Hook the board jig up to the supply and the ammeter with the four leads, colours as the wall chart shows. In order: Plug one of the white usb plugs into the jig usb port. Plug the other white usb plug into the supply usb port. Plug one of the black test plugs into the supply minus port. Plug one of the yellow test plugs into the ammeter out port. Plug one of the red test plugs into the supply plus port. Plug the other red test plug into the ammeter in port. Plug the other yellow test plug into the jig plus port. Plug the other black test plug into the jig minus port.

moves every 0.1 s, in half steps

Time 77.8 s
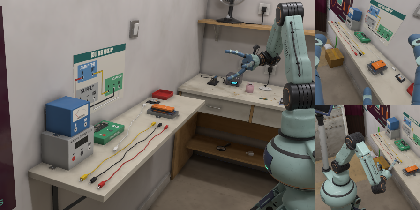C520 R603594675412514455457517589142t500418647i571541647m429541647e648525641

hold
B501501499
B503505497
B506510494
B510515491
B513519488
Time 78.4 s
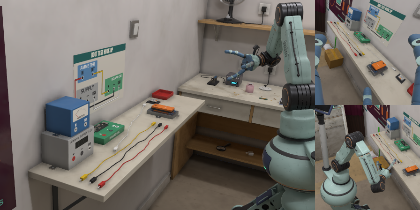C520 R601594672411514456459517590142t500418647i571541647m429541647e646525637

B515523486
B517527484
B520530482
B522532481
B523534479
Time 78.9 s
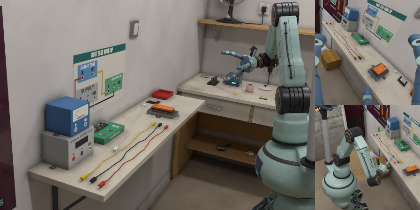C520 R594594662408514462465517592142t500418647i571541647m429541647e636525624

B524535478
B524535478
B524536478
B523535479
B522534479
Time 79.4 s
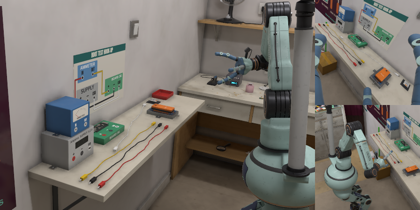C520 R584594650406514469472517594142t500418647i571541647m429541647e622525608

B521532480
B520529482
B518526484
B515523486
B512519489
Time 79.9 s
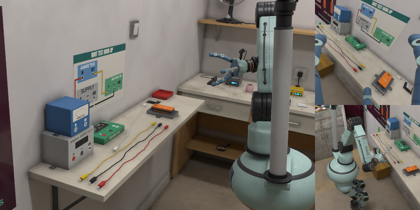C520 R574594640404514477479517596142t500418647i571541647m429541647e611525597

B509514491
B506510494
B503505497
hold
hold
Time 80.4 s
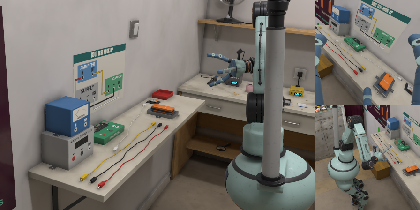C520 R572594637403514479481517597142t500418647i571541647m429541647e607525593

hold
hold
hold
hold
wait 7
R497498499t500501500i499500500m501500500
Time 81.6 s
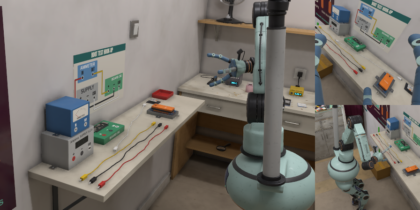C520 R572594637403514478481517597142t500418647i571541647m429541647e607525593

R487488492499500498500t500512500i490494500m510494500
R473482482497498495500
R453496469487496487500t500510499i491495499m509495499
R438516462478494479500t500507499i491495499m509495499
R432528461473492475500t500506500i490495500m510494500
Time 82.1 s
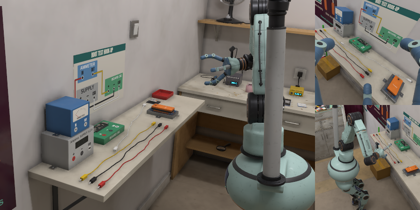C520 R564593632405519475480525595121t500431647i559534647m441534647e601522587

R435532462475492474500t500505500i490494500m510494500
R434534460476492473500t500506500i489494500m511494500
R434536460476492473500t500507500i490494500m510494500
R433540459477490470500t500508500i490494499m510494499
R431540460481490469500t500509500i490494495m510494495
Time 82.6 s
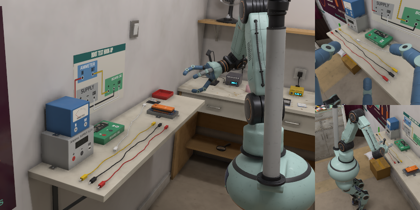C520 R545603621415535461483552584090t500442646i543525647m457525647e592521583

R427542458483492468500t500509500i490494491m511494491
R426544456485492467500t500509500i488493488m512493488
R422548454486492466500t500512495i490494491m510494491
R418552452488492465500t500512491i490494495m509495495
R418552452492494467500t500512488i491495498m508495498
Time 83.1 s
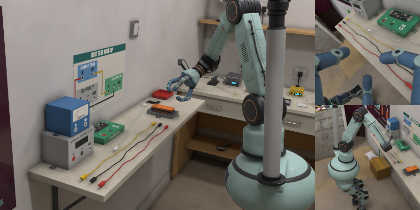C520 R522618607435554446497569572048t500461642i525514633m475514633e580523581

R420552450495496467500t500512491i495497499m505497499
R420552450496500469500t500509495i495497500m505497500
R418552452499502470500t500507498m504498500
R418554452501502470500t500505499
R417556450504504473500t500504500
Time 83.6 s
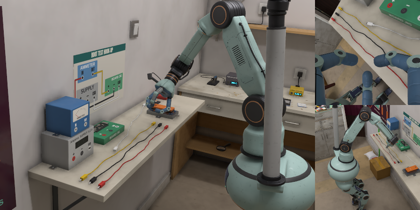C520 R501633593455569443517569570027t500475632i517510633m483510633e566528580

R419558449505508475500t500506500
R422558449504510478500t500504499i496498498m503498498
R425558450505512479500t500503500i499500500m501500500
R427560453506514481500t500502499i496498498m504498498
R440556459507514485500t500501501i501501501m499501501
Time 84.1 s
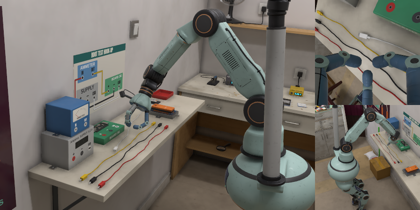C520 R479649579467580449539560570020t500481632i515509632m485509632e549537577

R456550467507512488500
R473540478
R483530485
R493516493500502500500i501500500
hold
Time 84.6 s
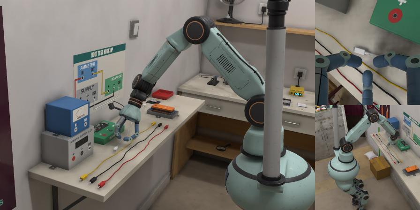C520 R472659573469583453546556569022t500481633i516510633m484510632e542543575

hold
hold
hold
hold
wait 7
R490504490
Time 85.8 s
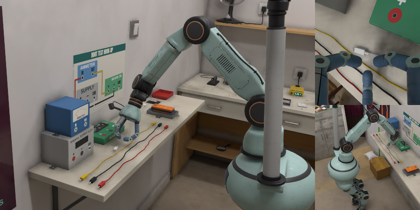C520 R472659573469583453546556569022t500481633i517510633m484510632e542543575

R483508478
R481514476500498500500
R483520482
R490524490
R497522495
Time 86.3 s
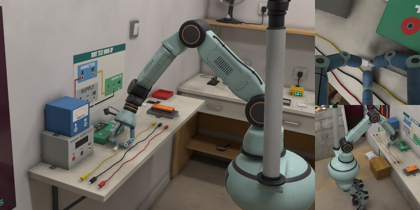C520 R468664568470583453545556569022t500481633i517509633m484510632e538546574

R499516498
R500510500
R501506502
hold
R500504500m499501501
hold
Rt500505500i495499500m504499501
R499506498
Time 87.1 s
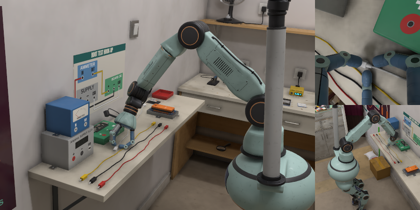C520 R468666568470583453545556569020t500482633i516508632m484508632e537547574

R499508498t500505499i495498500m504499500
R499510498t500505500i496498500m505498500
R499512498t500504500i496499500m505499500
Rt500504500i496499500m505499500
Rt500500499i495499501m501502501
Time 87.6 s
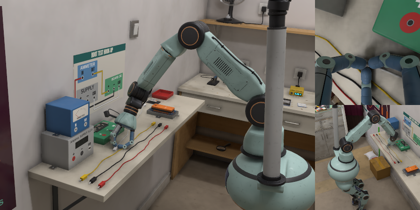C520 R468666568469583453545556569008t500489633i511504632m488504633e537548574

Ri497500500m500502500
Rt500502499i497500498m504500498
Rt500504498i496500496m507499497
hold
hold
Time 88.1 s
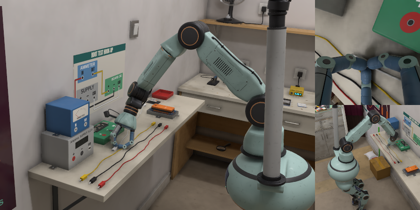C520 R468666568470583453545556569005t500490631i509503632m489504632e537548574

Rt500503499i495499497m506499497
R497504499i495499497m506499497
R497500499t500503499i494499496m507499496
R497494499
R499486498i493498496
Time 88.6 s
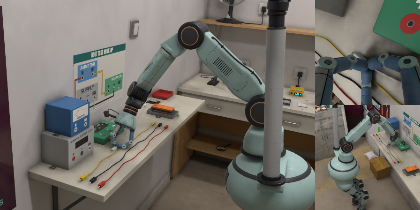C520 R468666568470583453546556569002t500493630i509503631m490504631e537547574

R500478500t500501500i495499498m505499498
R500478500
R500486500
Ri495498497m505498497
hold
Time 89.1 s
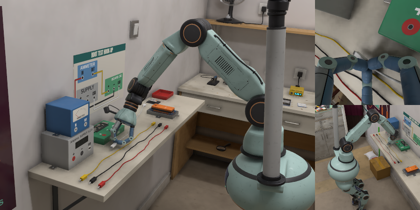C520 R468662568469583453545556569002t500493631i508504632m491504632e539545573

hold
R504486481
R505474458
R506466431
R504462410
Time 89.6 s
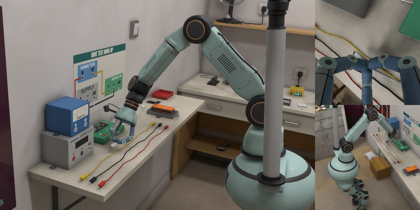C520 R468657559469583453546556569002t500493631i508503632m491504632e541540568

R503462401
R503466401501498502500
R500472415501490504500
R500478430500480507500
R499484450502472511500t500502499
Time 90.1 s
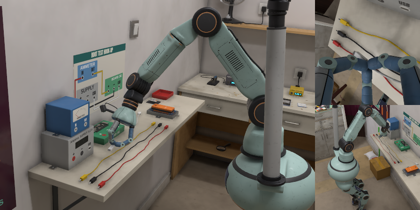C520 R469648535470582452538557573002t500493631i508503632m491504632e546533556

R500488461505468514500
R499488467504466517500
R499488467504466517500
R500488468503466515500
R500486468501466516500
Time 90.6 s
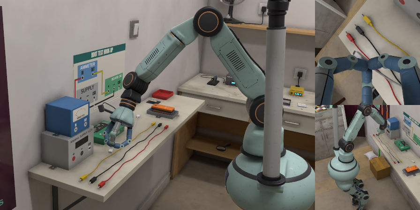C520 R469645525474581447505556583001t500493631i508503632m491504632e546533553

R502484467502466518500
R505482472502468518500
R511478485504468519500
R514472503505470521500
R517474525506472520500i494498496m506498496
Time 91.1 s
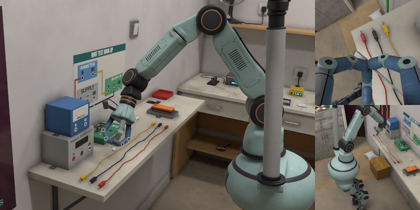C520 R471639519477578442470551581001t500493631i508503632m491504632e549530552

R517480542507472522500m505498497
R515486550507472522500m506498496
R513488551507472522500t500503499i493497496m507497496
R512490553509472523500i493497495
R510492554509472523500t500503498
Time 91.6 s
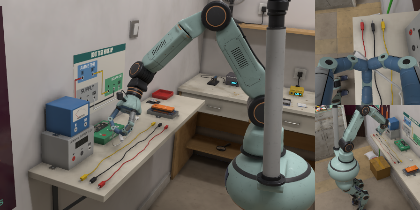C520 R475635532475578442440535572001t500493631i508503633m491504632e553527557

R508492555509472523500t500503498i492497494m508497495
R508492555509472523500
R508494555510472522500
R507496553510472522500
R506496554509474523500
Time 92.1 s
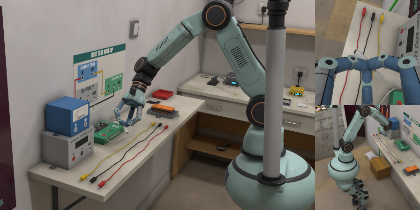C520 R478633548474577442417512554001t500493631i508504632m491504632e555527562

R506496554509474523500
R504496553511474524500
R503496551511474524500
R503498551510474522500
R502498552510474522500
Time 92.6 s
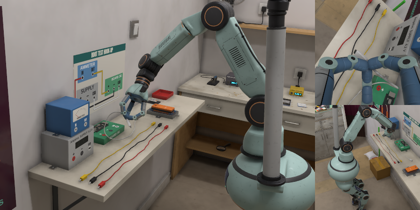C520 R479632562471576442406488532001t500493631i508504632m491504632e556528568

R500498553511472524500
R501500550511474524500
R498500550511474524500
R498500550511474524500t500502499i494498496m505498496
R497500548511474524500m506497496
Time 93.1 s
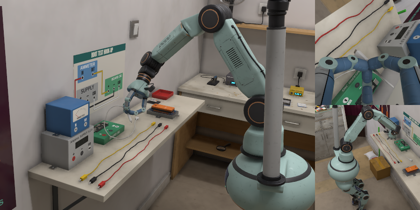C520 R479631577468575442407464505001t500493631i508504632m491504632e555531574

R495502549513474523500
R494502548513474523500t500503499i493497496
R493504546513474523500t500503498i492497495m507497495
R492506544512474521500t500504498m508496495
R489506544510474522500
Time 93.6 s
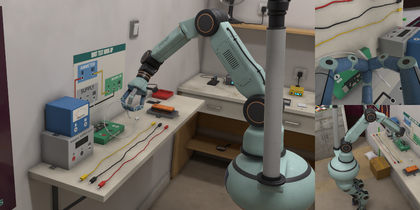C520 R477632589466575443418447479001t500494631i508504633m491504633e553536581

R486508543511474524500t500503498i493497495m507497495
R487510541513474523500t500504498i492496495m508497495
R483510538513474523500
R480512535513474523500i492496494m508496494
R478518532512472521500t500503498i492496495m507497495
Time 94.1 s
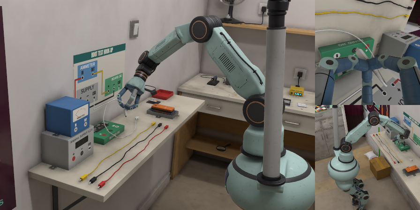C520 R473635601465574442442435451000t500494632i508504633m492504633e549543588

R478520527512472521500i493497495
R477524523512472521500
R476526519510472522500t500504497i492496494m508496494
R480528514508476519500t500503498i493496495m507497495
R484526509506482513500t500504498i492496494m508496494
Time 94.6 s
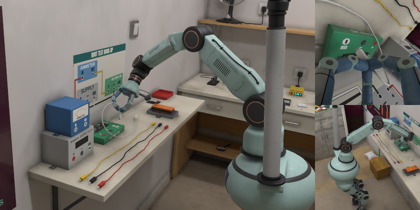C520 R467641607466573441469432434000t500494631i508504633m492504633e544554593

R488528503503488508500t500503499i494497496m506497496
R491528501
R497516502501500502500
R500504500t500503498i493497495
Rm507497495
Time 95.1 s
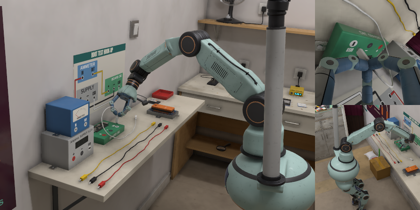C520 R465647608467573440477432430000t500494632i508504633m492504633e542558595

R500500500
hold
hold
hold
hold
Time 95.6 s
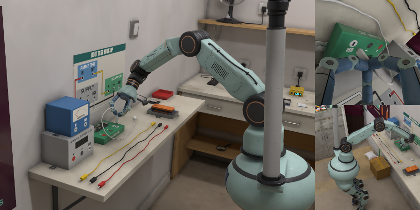C520 R465647608467573440477432430000t500494632i508504633m492504633e542558595

hold
hold
R498506501503486498500
R497510502504474495500
R498508501502482496500
R501504502
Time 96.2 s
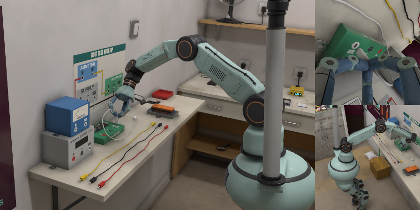C520 R465648608476575438484434427000t500494632i508504633m492504633e539563596

hold
R500500500
hold
R497504499497500502500
R497506499495500503500
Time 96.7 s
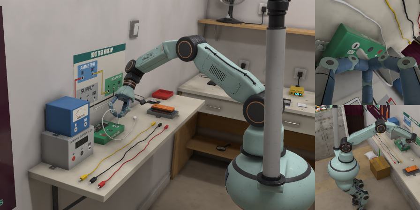C520 R465648608476574437485433427000t500494632i508504633m492504633e539564596

R500506500
R500506500
R500506500
R500506500
hold
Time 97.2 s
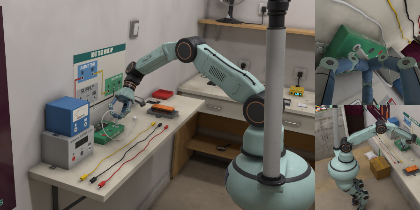C520 R464650608475573436485432428000t500494632i508504633m492504633e538565597

Ri493496495
Rt500503498i492496495
Rt500504498i492495494m508496494
Rt500504497m509495493
R500506500
R500510500
R501512502i491495494
R501512502
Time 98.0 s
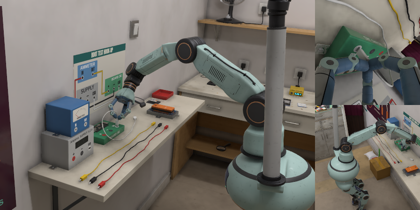C520 R465651608475573436485432428000t500494631i508505633m492505633e538566597

R500514500
R499516498
R499518498
R500518500
hold
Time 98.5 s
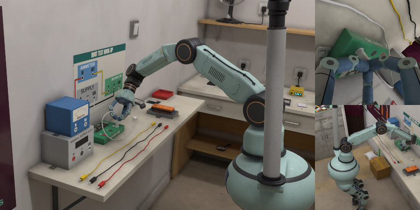C520 R465652608475573436485432428001t500495631i508506633m491506633e538567597

hold
R499512498
hold
hold
R499506498
R499500498
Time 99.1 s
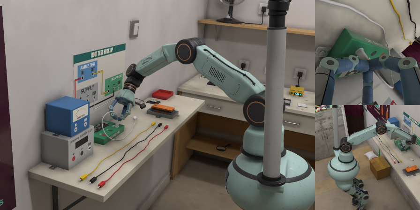C520 R465652608475573436485432428000t500495631i508505633m491506633e538567597

R500496500
R500492500
R500492500
hold
Rm508496494
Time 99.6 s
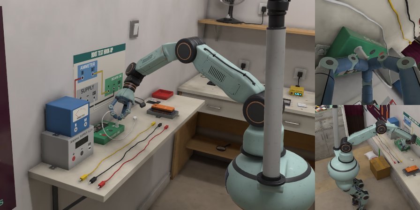C520 R465651608475573436485432428000t500494632i507504633m493503632e538566597

Rt500503499i494497496m505498497
hold
Rt500499499i498499497m502500498
Rt500492500i504503498m496503499
Rt500488501i509506499m491506499
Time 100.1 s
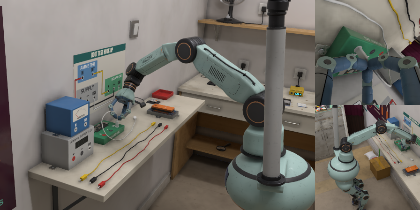C520 R465651608475573436485432428005t500489632i509505632m491505632e538566597

Rm492505501
hold
Rt500498500
Rm499501500
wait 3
R502496506
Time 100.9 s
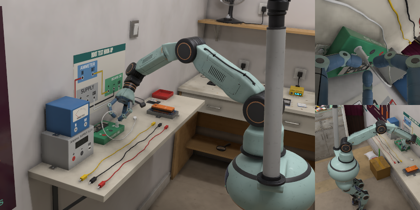C520 R465651608475573436485432428022t500481633i516509632m484509633e538566597

R505492514
R509492523
R515492533
R522494550
R528498566
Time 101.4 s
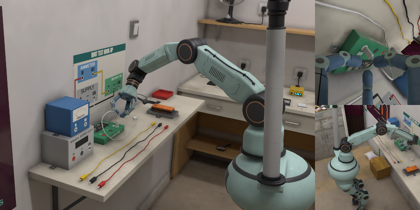C520 R467649615475573437485432428022t500481633i516509632m484509633e541568601

R530502572
R531502573
R532502572
R531500571500502500500
R526500560507502495500
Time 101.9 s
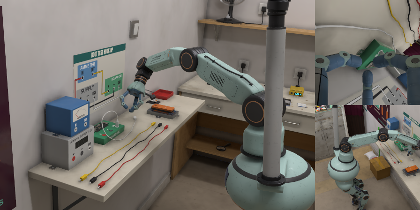C520 R476649634475573437485432428022t500481633i516509632m484509633e545579611

R520500544514502488500
R510498525519504482500
R504498509524506479500
R501496502529504478500
R501496502531502479500
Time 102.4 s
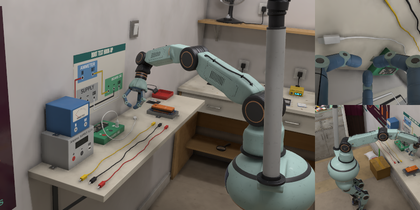C520 R480649643486587453472451418022t500481633i516509632m484510633e544575609

R502498503533502480500
R503498501531502481500
R502496499532500483500
R503496498533498485500
R504496495533496485500
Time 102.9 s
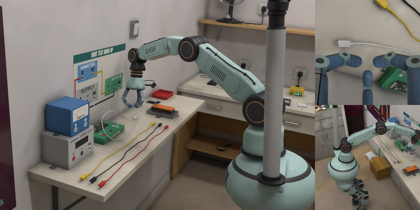C520 R482649645501598481466482408022t500481633i516509632m484510633e542563599

R504498492533494485500
R503502491534492486500
R502504492534490489500
R501506494533488492500
R501506497532486493500
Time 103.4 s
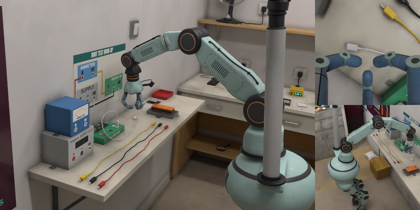C520 R483649644512598513473516405022t500481633i516509632m484510633e540554588

R501508497532484493500
R501510497532482497500
R501510497529480500500
R502508499527478501500
R501510502526474502500
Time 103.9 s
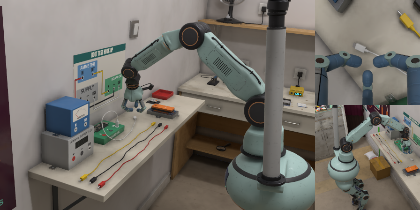C520 R483652644510590542490543410022t500481633i516509632m484510633e540548580

R501510502522474504500
R503510501518476505500
R501512502512480507500
R500518507505488504500
R501522512
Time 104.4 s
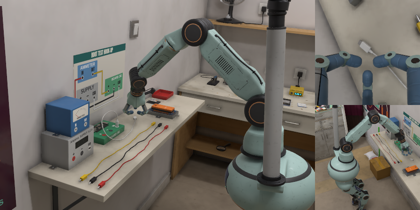C520 R483655646496583555505555417022t500481633i516509632m484510633e541545578

R500516507
R499506503
R500500500
hold
R499502503
R498510511
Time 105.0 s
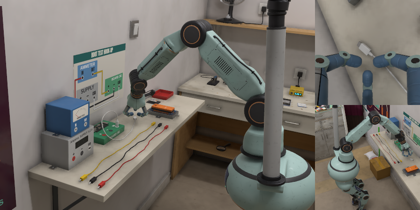C520 R483657647496583555506556417022t500481633i516509632m484510633e540547579

R499520520
R500528522
R500530517503500501500
R500526510
R501524504
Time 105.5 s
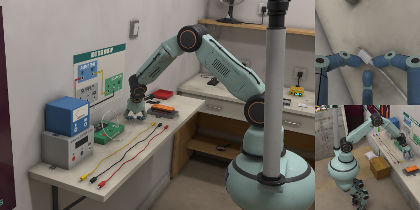C520 R483663651496583556505556418022t500481633i516509632m484510633e538552583

R499518503
R500514500
hold
hold
Ri500502502m499502501
Ri501503502m499503501
